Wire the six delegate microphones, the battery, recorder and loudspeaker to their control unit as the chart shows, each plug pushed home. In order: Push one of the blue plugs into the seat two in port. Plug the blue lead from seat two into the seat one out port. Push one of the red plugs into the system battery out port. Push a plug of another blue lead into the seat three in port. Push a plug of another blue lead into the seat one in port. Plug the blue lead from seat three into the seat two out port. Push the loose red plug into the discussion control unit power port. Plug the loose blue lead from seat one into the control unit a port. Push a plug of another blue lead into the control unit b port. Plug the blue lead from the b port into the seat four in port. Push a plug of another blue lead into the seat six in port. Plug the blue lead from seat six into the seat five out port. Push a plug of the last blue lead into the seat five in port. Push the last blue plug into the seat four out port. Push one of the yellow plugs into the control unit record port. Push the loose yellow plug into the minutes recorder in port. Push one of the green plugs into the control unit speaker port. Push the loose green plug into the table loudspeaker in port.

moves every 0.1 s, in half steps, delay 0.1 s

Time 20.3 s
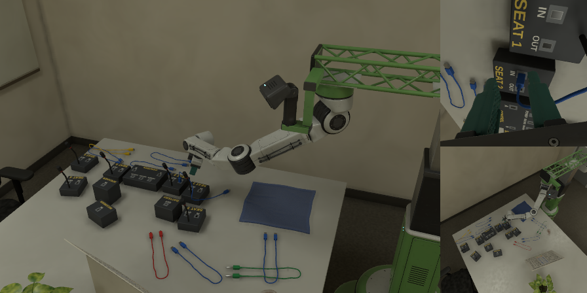C531 R454793688471591530483526405034e512721600

R548518487521468458500
R548518487518468455500
R548518487515470455500
R547516486514470454500
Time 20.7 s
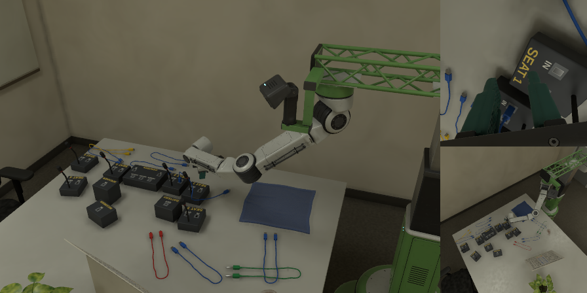C531 R465796685491591540516541410034e517729595

R548518487512470452500
R547520486510470452500
R547520486508472454500
R548522484507474452500e521526496
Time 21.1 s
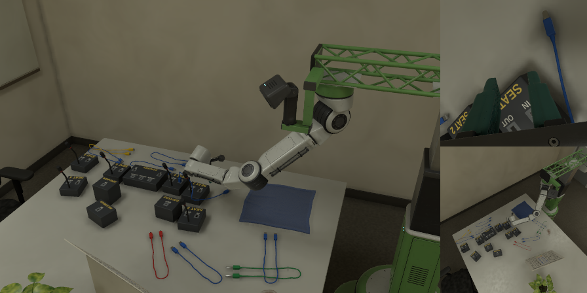C531 R476801682515586549553535423034e522736593

R548524484504474452500
R547528486501474449500
R546532487500476450500
R537536490500482462500
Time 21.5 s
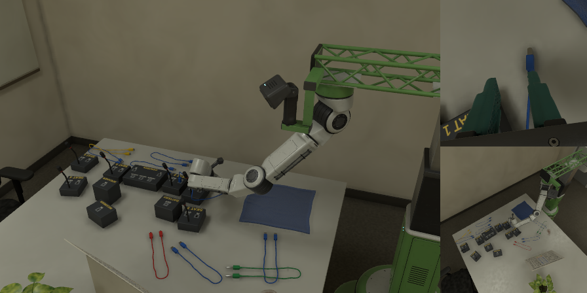C531 R486806678534575556576513436034e527742593

R526536492499488473500
R513522496500494486500
R504508499
hold
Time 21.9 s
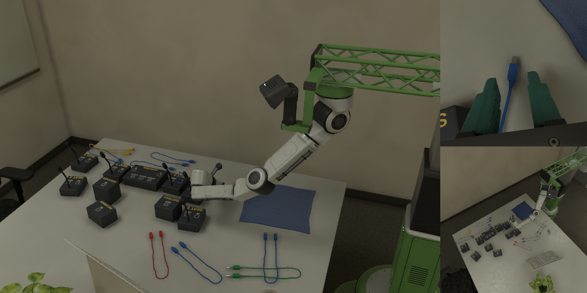C531 R491812677542569559582500442034e530746597

hold
R512524522499496501503
R523546542499490501500
R524548540499492501500
R514534523
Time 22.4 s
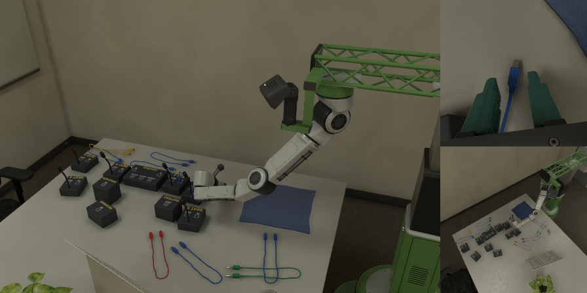C531 R492816680541569560583500444034e532748600

R507522510
R504516504
hold
R500502500
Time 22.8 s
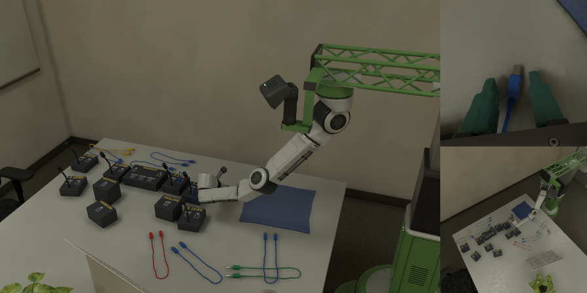C531 R495823684539570560584500446037e533750603

R500502500500500500463
hold
hold
hold
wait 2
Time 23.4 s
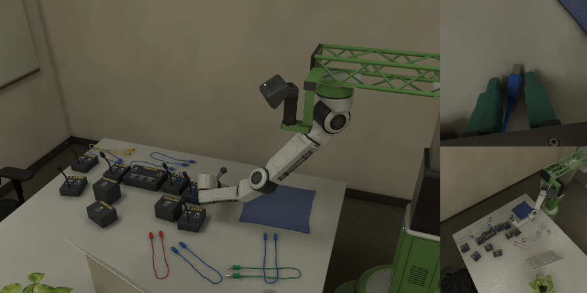C531 R495823684539569561584500446028e533750603

hold
hold
hold
hold
R501482501
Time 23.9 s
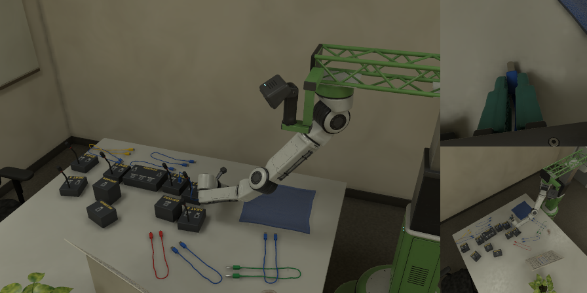C531 R495823684539569561584500446012e533750603

R500460500e495492472
R499436499e491486462
R501428499
R500436500
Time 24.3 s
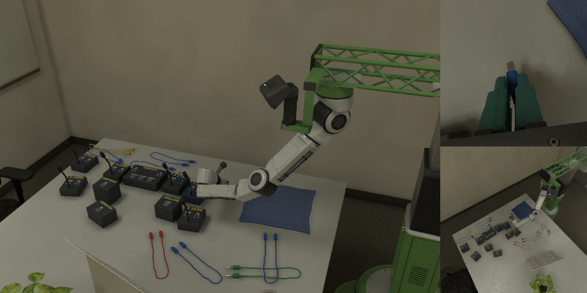C531 R495814684538570560584500446012e532749598

R500454500
R500476500
R501490501
R500498500
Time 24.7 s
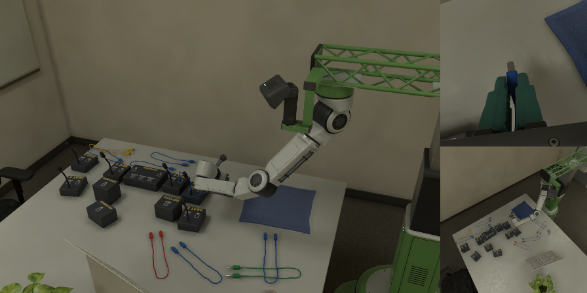C531 R495806684539570560584500446012e532747594

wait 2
R500498500
Re496502496
Re496508493
Re497514491
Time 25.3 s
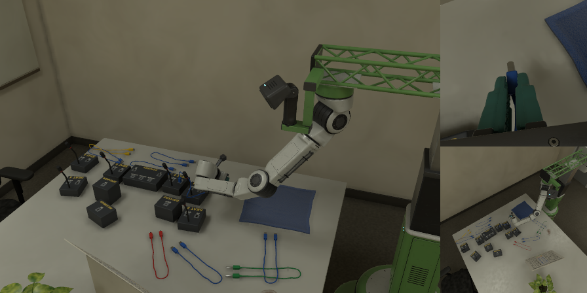C531 R495805684539570560584500446012e531747594

Re497516491
Re496520490
Re496522490
Re493524490
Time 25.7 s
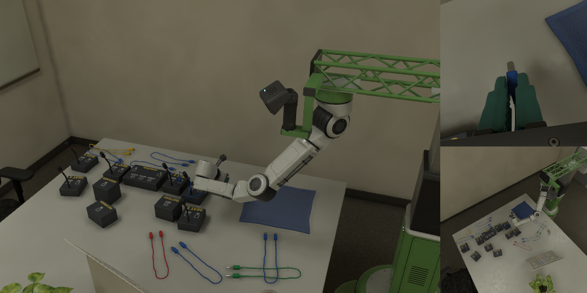C531 R495806684539570560584500446012e531751592

R500496500e493526490
Re493530490
Re493530490
Re493530490
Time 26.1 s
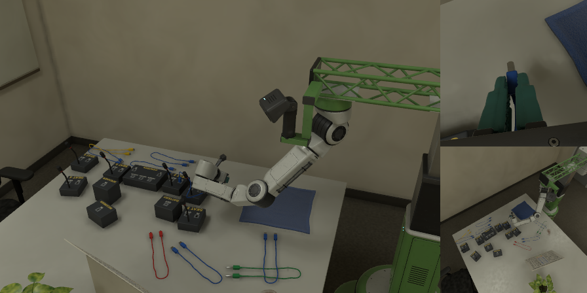C531 R495805684539570560584500446012e529756590

Re490528490
Re490528490
Re492530491
Re490530493
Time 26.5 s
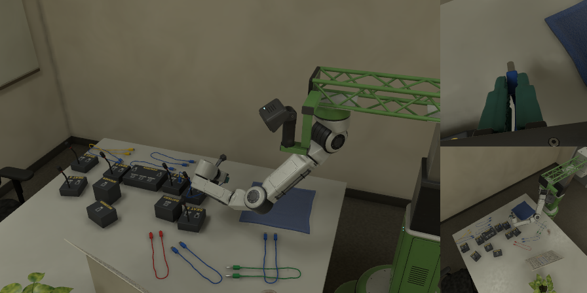C531 R495805684539570560584500446012e528762588

Re490528493
Re490528493
R500500500e489528494
Re489528494
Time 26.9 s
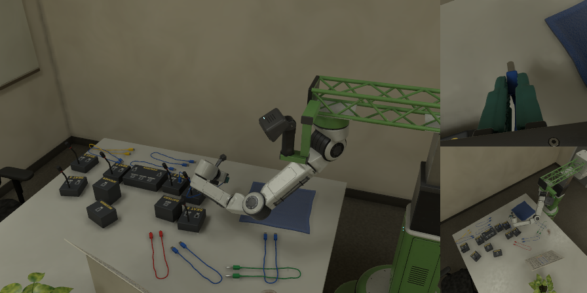C531 R495805684539570560584500446012e526769586

Re490526496
Re492522497
R500500500e492516497
Re494514497
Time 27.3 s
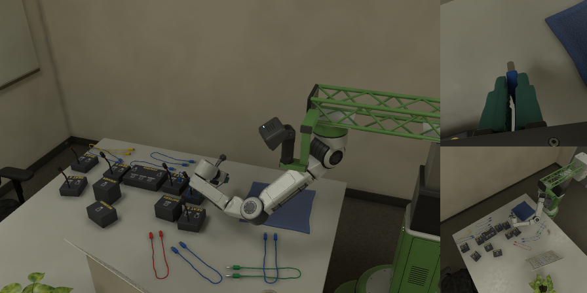C531 R495805684539570560584500446012e524774585

Re496512498
hold
Re499506499
hold
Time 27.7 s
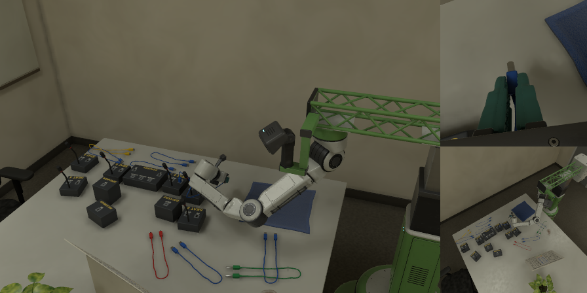C531 R495805684539570560584500446012e522776585

hold
hold
hold
hold
B500492501
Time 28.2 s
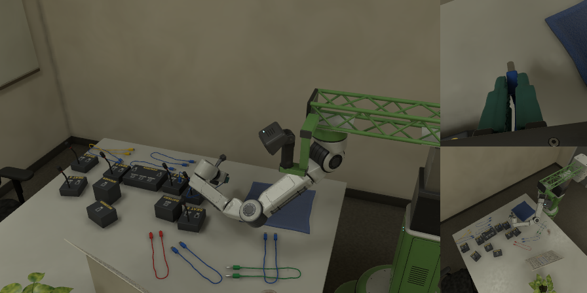C531 R495805684539570560584500446012e522777584

B500479502
B500465502
B499455503
B499451504
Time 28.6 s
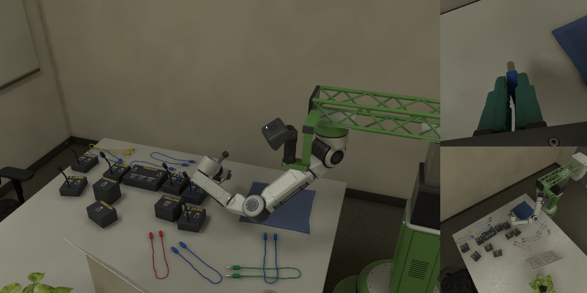C531 R499805694539569561585500447012e526777592

B500451504
B500457504
B499468503
R500500497 B499483501
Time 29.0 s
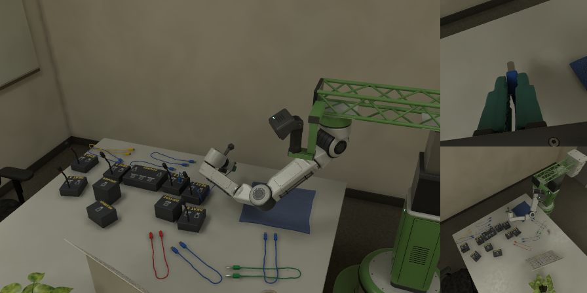C531 R505805710538570561585500448012e534777609

hold
hold
hold
hold
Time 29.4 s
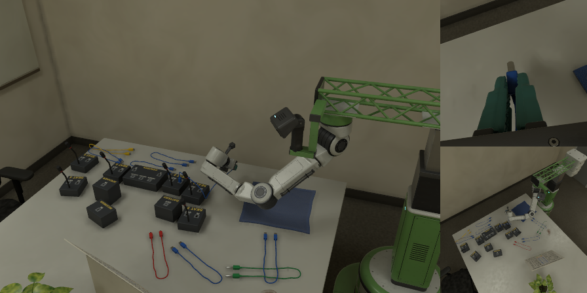C531 R506806712538570561585500448012e536777613

hold
B500500500
R496498498497500503500
R480496488486498508500
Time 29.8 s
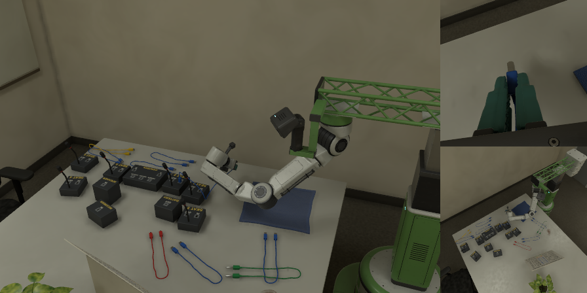C531 R506806713538570561585500448012e536777613

R461494476474496516500
R444494468461496523500
R433492462451496527500
R427490459447494531500
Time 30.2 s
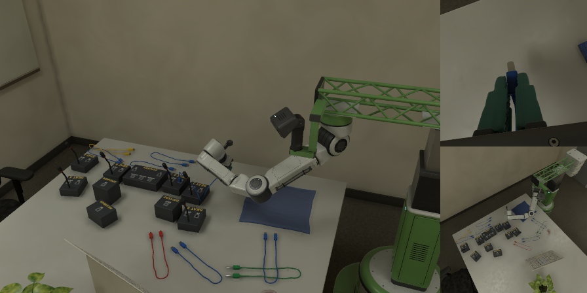C531 R497805707526586545586500450012e530768613

R426488457447494531500e452400534
R426490457446496530500
R425488456447496528500
R428488456446494527500
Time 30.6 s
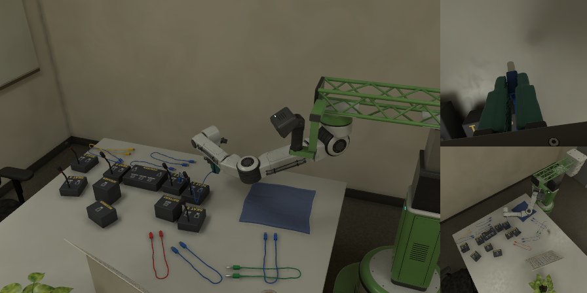C531 R483803699507599513588500453012e520748620

R429488454446494527500
R429488457444496528500e485442575
R428490456444496528500
R429494457446496527500
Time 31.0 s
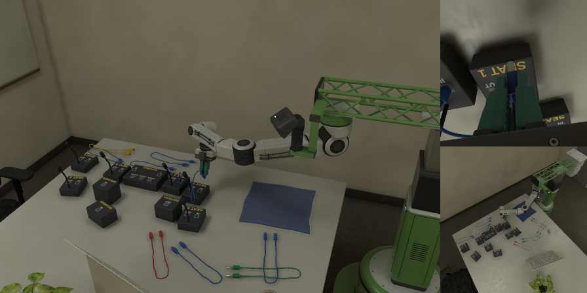C531 R465800689485594469590500457012e516734634

R433500459448496524500
R448512466457496519500
R465520478471498513500
R485516490484500507500
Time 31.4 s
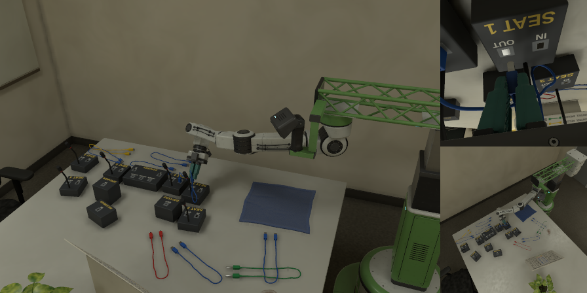C531 R453801681474575439592500460012e516732652

R497508497
hold
hold
hold
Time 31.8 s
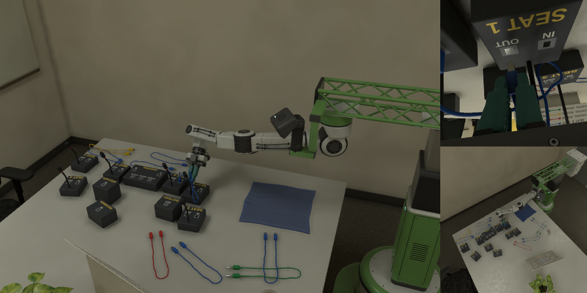C531 R451802680472572436591500460012e517734656

R501502499
R501510499
R501516499499498501500
R501516501
R501514501
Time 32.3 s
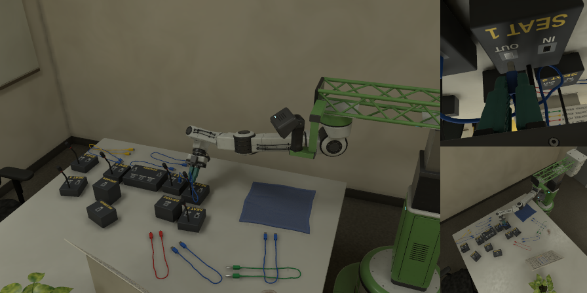C531 R452804680472572436592500460012e517736656

R500512500
R499512499
hold
R501504499
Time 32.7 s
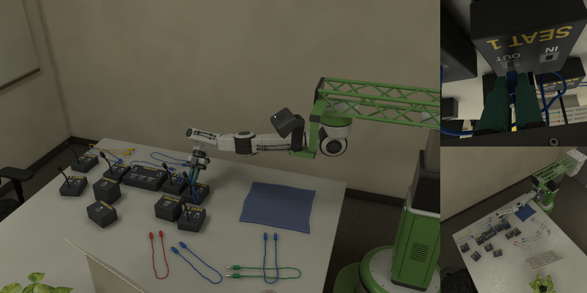C531 R451807680472571435592500460012e518737658

hold
hold
R501508499
R501516501
R501522499
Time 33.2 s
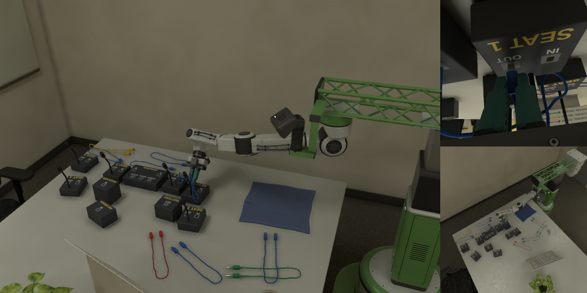C531 R451808680472571435592501460012e518738658

R501520499
R501520499
hold
hold
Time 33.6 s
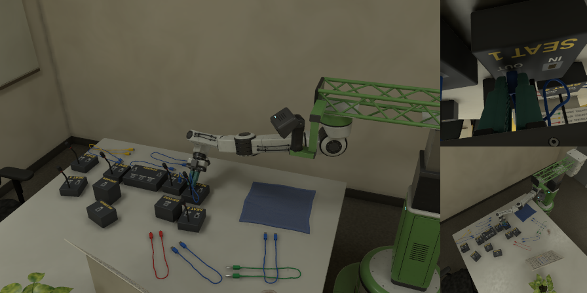C531 R451810680472571435592500461012e518739659

R501506499
R501502499501502499522e497496500
hold
R503502500501500499500
hold
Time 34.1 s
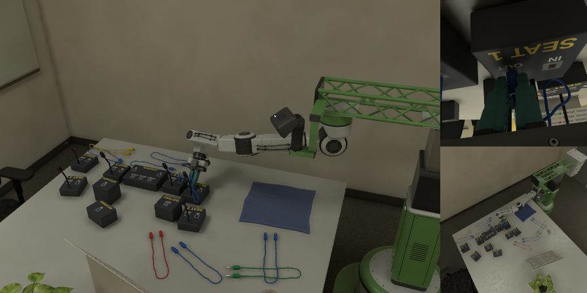C531 R451810680471571435592500460012e518739659

R500498500
hold
R500496503
R504484510
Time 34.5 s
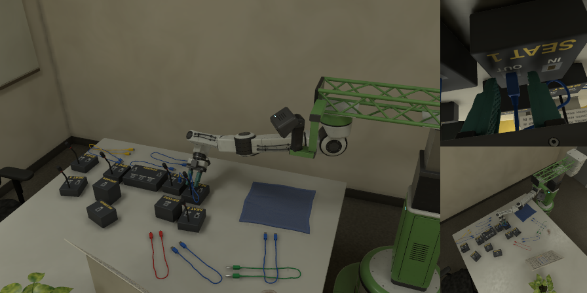C531 R452810680472571436592500460034e518739659

R508470520
R513456529
R518446536
R518428536
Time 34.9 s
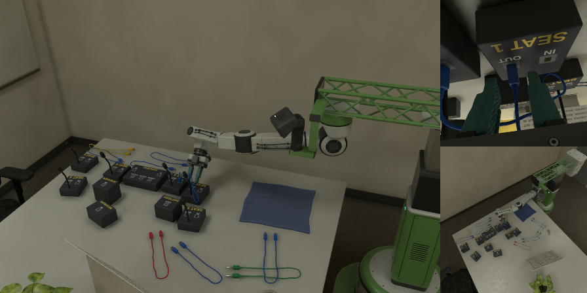C531 R453805684472571436592500460034e518736660

R513416531
R507442516e500462508
R503478506
hold
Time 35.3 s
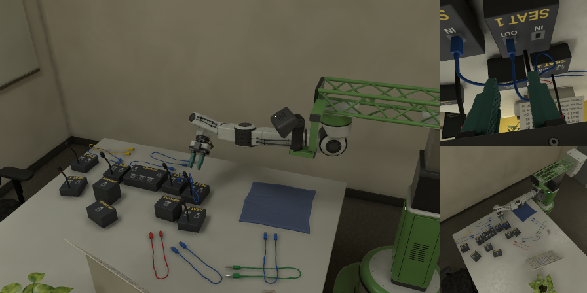C531 R456790690472571436592500460034e518728661

hold
hold
R500492500
R500480500e500482500
R500466500e500466500
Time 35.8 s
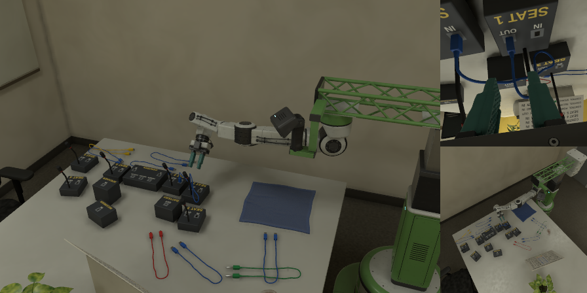C531 R456790690472571436592500460034e518727662

R500454500e500456500
R501450499e500454497
R501448499e500452497
R500450500e500452500
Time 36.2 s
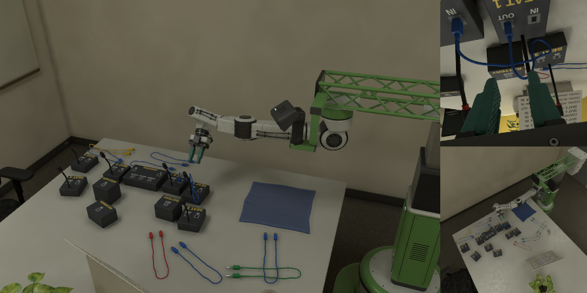C531 R456781690472571436592500460034e518718662

R500452500e500454500
R500456500e500456500
R500454500e500456500
R500454500e500456500
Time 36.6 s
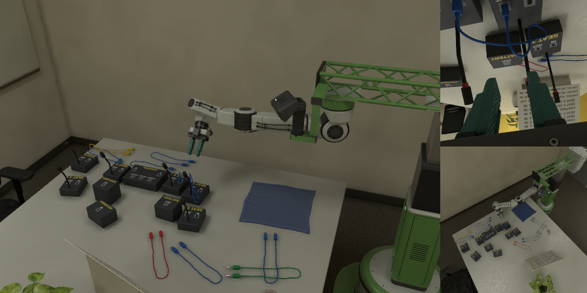C531 R456770690472571436592500460034e518708661

R501456499e501456501
R501458499e501454501
R500458500e500456500
R500464500e501460504
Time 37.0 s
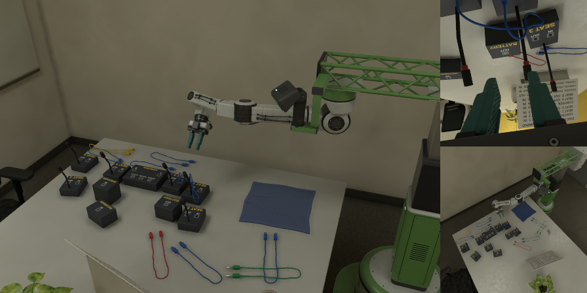C531 R456761690472571436592500460034e518699661

R500478500
hold
hold
hold
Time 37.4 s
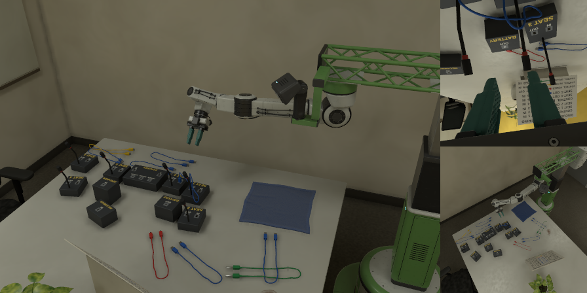C531 R456756690472571436592500460034e518693662

hold
hold
B500501500
B500505500
B500511500
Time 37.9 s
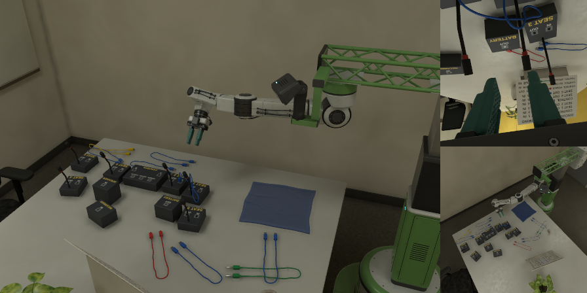C531 R456756690472571436592500460034e518693662

B500517500
B500524500
B500531500
B500537500
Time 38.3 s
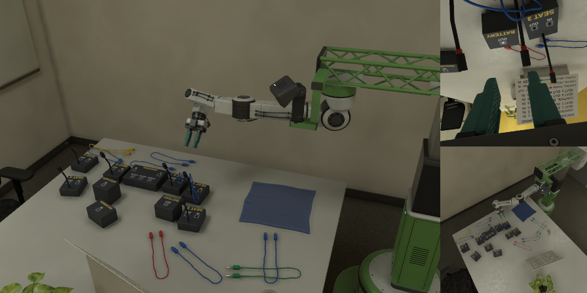C531 R453756683472571436592500460034e515693655

B500542500
B500547500
B500551500
B500555500
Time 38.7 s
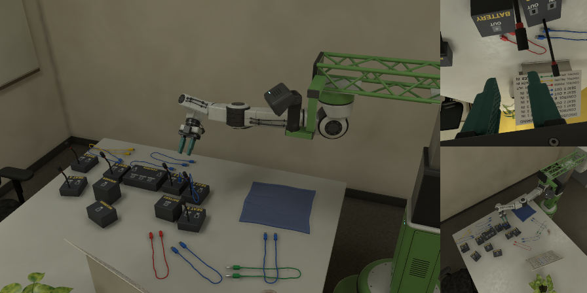C531 R447756668472571436592500460034e508693637

B500559500
B500561500
B500562501
B500563501
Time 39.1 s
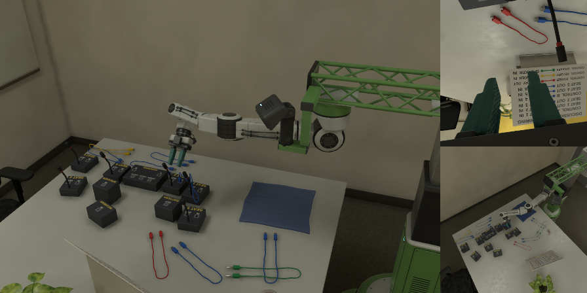C531 R437756641472571436592500460034e499693613

B500563500
B500562500
B500560500
B500558500
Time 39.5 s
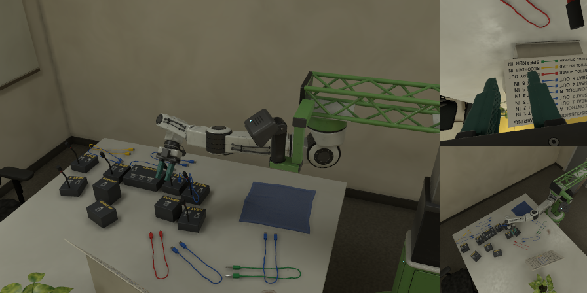C531 R427756615472571436592500460034e488693587

B500555500
B500551500
R501498501 B500546500
B500541500
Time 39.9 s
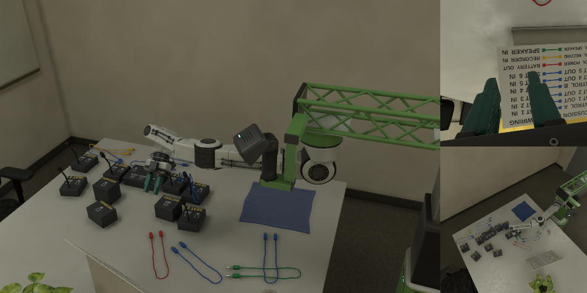C531 R419756595472571436592500460034e480693564

B500536501
B500530501
B500523500
B500517500
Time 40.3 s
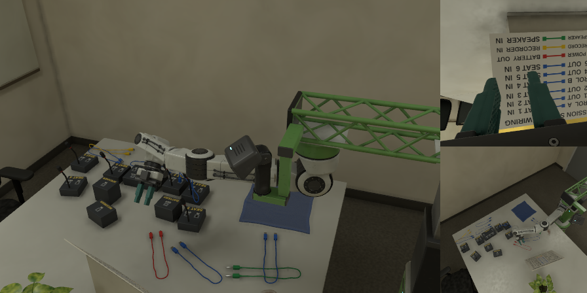C531 R412756577472571436592500460034e474693549

B500510500
hold
hold
hold
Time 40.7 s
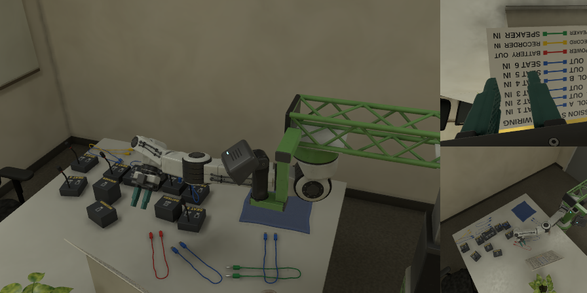C531 R410756573472571436592500460034e472693544

hold
hold
R506514506511496495500
R510530513526490489500
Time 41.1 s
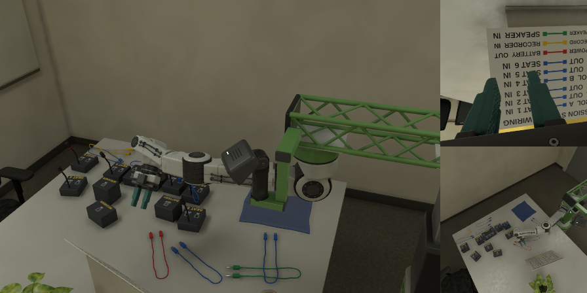C531 R410756573472571436592500460034e472693544

R515544519539486485500
R516550526547482486500
R518556527551482484500
R518556530553482486500
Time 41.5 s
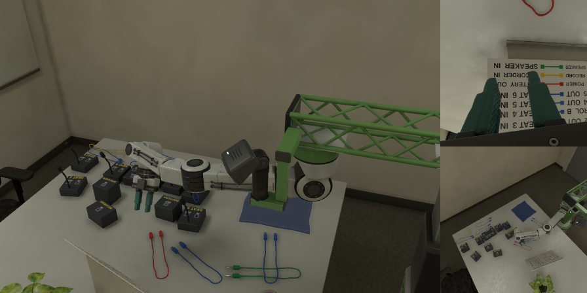C531 R412763576483585450595500468034e471698539

R518554530554482487500e499546441
R516554532554480490500
R515554530555480491500
R513554531554482493500
